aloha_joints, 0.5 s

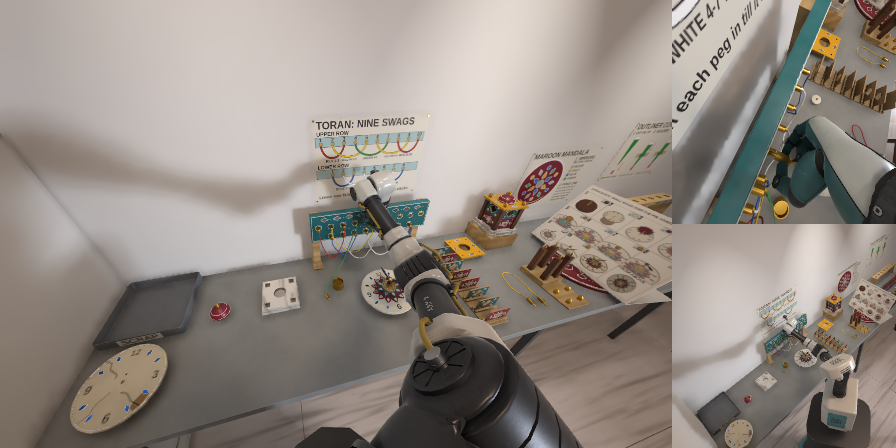R joints 36 50 65 31 -99 110, 460 -649 206, 48 26 -84, -49 -72 -50, 2, tips 18 34 107, 19 57 108, 6 45 63, -10 43 57, -22 42 52. Torso joints 417. Base. Head -45 35. Camera 56 -69 717, 58 -58 -58, -71 -71 0
[0.630, 0.880, 1.141, 0.534, -1.725, 1.917, 0.02, 0.018, 0.034, 0.107, 0.019, 0.057, 0.108, 0.006, 0.045, 0.063, -0.010, 0.043, 0.057, -0.022, 0.042, 0.052, 0.417, 0.000, 0.000, 0.000, -0.784, 0.610]

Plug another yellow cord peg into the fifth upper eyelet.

[0.703, 0.844, 1.052, 0.472, -1.704, 1.856, 0.00, 0.019, 0.039, 0.104, 0.020, 0.051, 0.105, 0.006, 0.045, 0.064, -0.011, 0.042, 0.056, -0.021, 0.042, 0.052, 0.417, 0.000, 0.000, 0.000, -0.784, 0.610]
